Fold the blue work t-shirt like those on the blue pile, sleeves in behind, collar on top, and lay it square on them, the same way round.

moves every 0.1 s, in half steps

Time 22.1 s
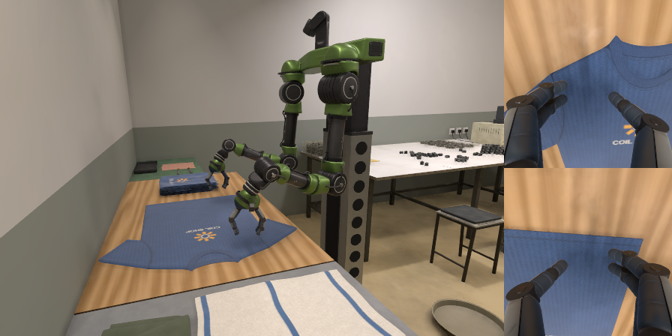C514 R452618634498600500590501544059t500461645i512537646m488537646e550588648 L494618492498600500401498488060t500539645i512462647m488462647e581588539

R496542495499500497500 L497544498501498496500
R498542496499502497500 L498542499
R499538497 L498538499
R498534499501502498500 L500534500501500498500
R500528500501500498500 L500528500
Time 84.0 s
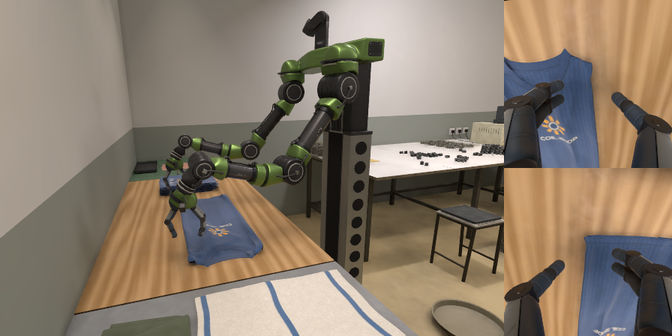C514 R401610618504600501589496546069t500457646i512543647m488543647e497568639 L444610475505600501401505490070t500544646i512457647m488457647e534568515

L508490503499500504500
R504498501
hold
L502498501
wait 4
L500500500
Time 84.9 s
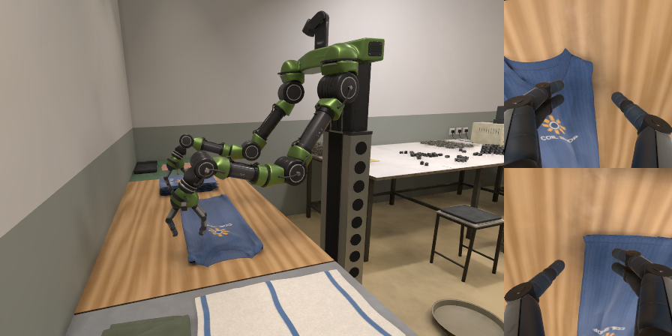C514 R401610618504600501589497546069t500457646i512543647m488543647e499569639 L444610475503600501401503490070t500544646i512457647m488457647e536569516

hold
hold
L502498501
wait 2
R502494501 L502494501
R502486501e497486498 L502486501e496484499
R502472501e497470498 L502472501e496470499
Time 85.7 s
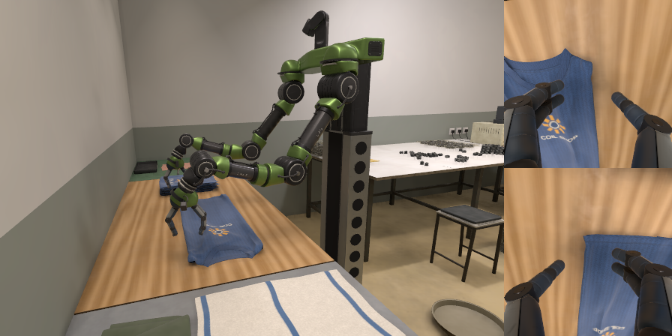C514 R401609618504600501589497546069t500457646i512543647m488543647e499569639 L444609475503600501401503490070t500544646i512457647m488457647e535569516

R502456501e497454498 L502456501e496454499
R504442501e496446499 L504442501e496444499
R504432501e494440498 L504432501e494440498
R503434499e494440498 L503434499e494438498
R502436501e494440498 L502436501e494440498
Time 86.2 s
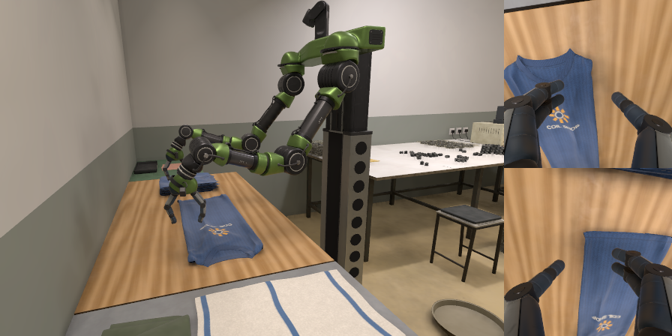C514 R401597618504600501589497546069t500456646i512543647m488543647e499559639 L444597475503600501401503490070t500544646i512457647m488457647e535559516

R502444501e496442499 L502444501e494442498
R502444501e496442499 L502444501e496442499
R502442501e496442499 L502442501e496442499
R502442501e496442499 L502442501e496442499
R502444501e496442499 L502444501e496442499
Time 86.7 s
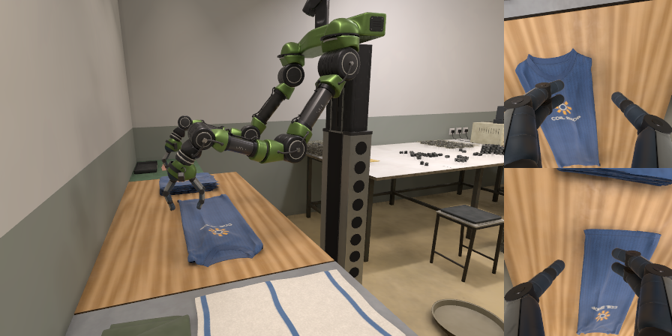C514 R401585618504600501589497546069t500456646i512543647m488543647e499548639 L444585475503600501401503490070t500544646i512457647m488457647e535547516

R502446501e497442498 L502446501e496442499
R502446501e497442498 L503446499e496442499
R503446499e497442498 L503446499e496442499
R503448499e497442498 L503448499e497442498
R503458499e498446499 L503458502e497444501
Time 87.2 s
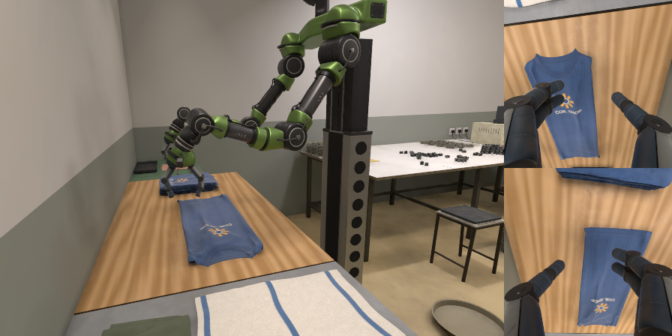C514 R401575618504600501589497546069t500456646i512543647m488543647e499536639 L444575475503600501401503490070t500544646i512457647m488457647e535536516

R502472501e498460499 L503472502e497460501
hold
hold
hold
hold
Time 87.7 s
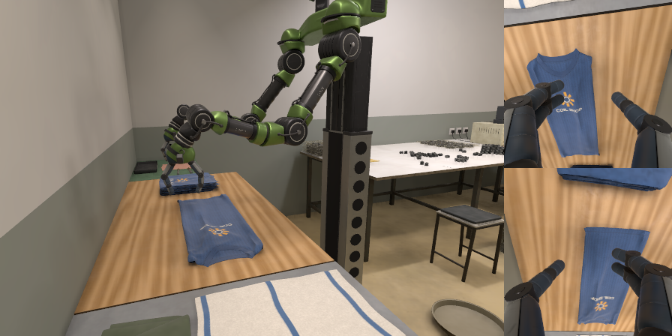C514 R401573618504600501589496546069t500456646i512543647m488543647e499532639 L444573475503600501401503490070t500544646i512457647m488457647e536532516

B502504495
B508514482
B516527465
B524539449
B529547440
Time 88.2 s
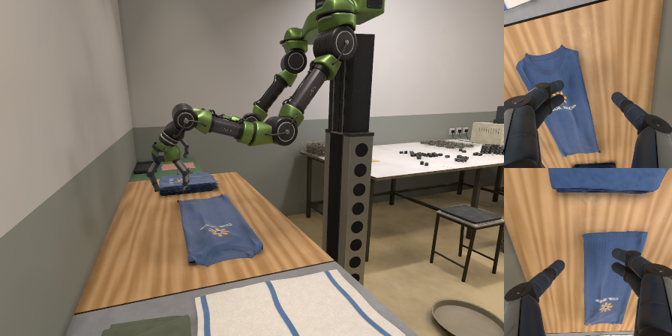C514 R401572626504600500593497536069t500456646i512543647m488543647e499532636 L428572480503600500400503501070t500544646i512457647m488457647e525531510

B532551435
R502498497 B531549437
B526542445
B519532458
B511519475
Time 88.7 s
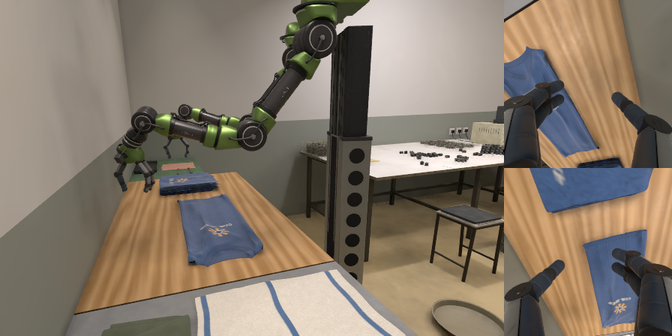C514 R400572635504600500598496519069t500456646i512543647m488543647e501532628 L400573486504600500402504519070t500544646i512457647m488457647e500532500

hold
hold
hold
hold
hold
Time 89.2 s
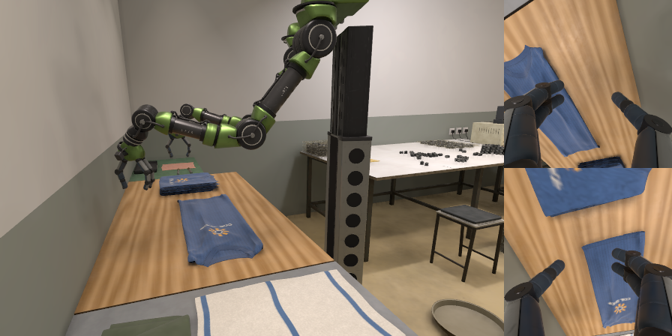C514 R401572638503600499598497517069t500456646i512543647m488543647e501532628 L399572489503600500402503521070t500544646i512457647m488457647e498532499

hold
hold
hold
hold
hold
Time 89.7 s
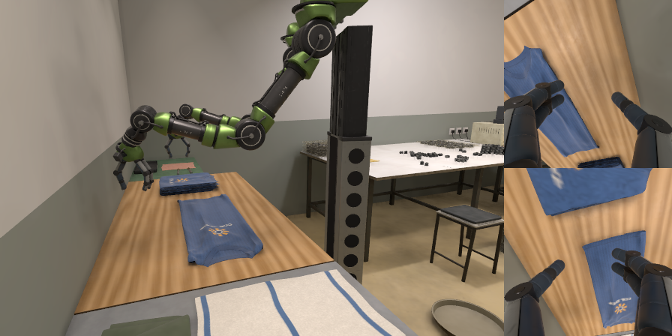C514 R401572637504600500598497517069t500456646i512543647m488543647e500532628 L398572488503600500402503521070t500544646i512457647m488457647e498532499

hold
hold
hold
R503500499502498501500 L503500499
R506500499503496499500 L503500502500502500500
